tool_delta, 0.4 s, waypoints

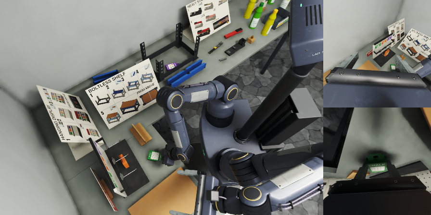R -49 1129 315, -60 79 12, -21 -1 -98, 55. L 30 672 75, -84 50 19, 22 0 98, 110. Base. Camera 1149, -3 87 50, 100 3 0

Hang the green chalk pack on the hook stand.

R460514463492504553496 L500500500500500500500 B500500500
